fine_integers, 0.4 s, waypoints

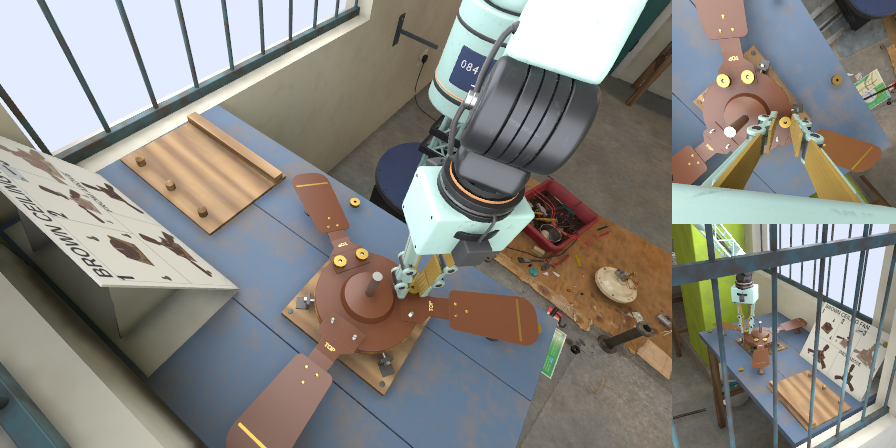R 895 200 96, 0 1 -100, -69 73 1, 27. Camera 1220 198 610, -53 -27 -81, -59 80 12
89549,19991,9569,11617,-29186,-143,2693

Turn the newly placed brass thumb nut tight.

88619,20266,9556,11554,-29240,-3,2602
